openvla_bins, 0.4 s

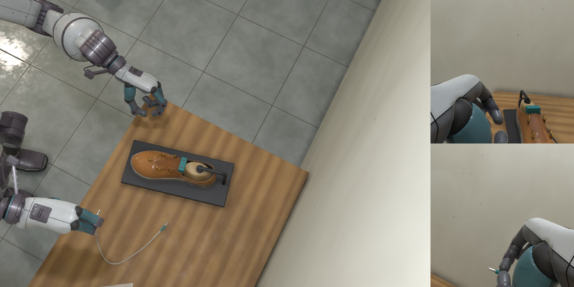R -279 182 1204, 53 30 79, 79 15 -59, 0, tips 25 46 133, 28 66 136, 9 56 79. L -199 -84 1582, 16 85 51, -97 5 23, 3, tips 24 -41 133, 27 -75 135, 8 -55 93. Base. Camera 1613, 5 -34 -94

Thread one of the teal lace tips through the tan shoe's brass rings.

129 126 201 133 114 134 0 128 128 128 128 128 128 128 128 128 128 128 128 128 128 128 7 128 128 128 128 128 128 128 128 128 128 128 128
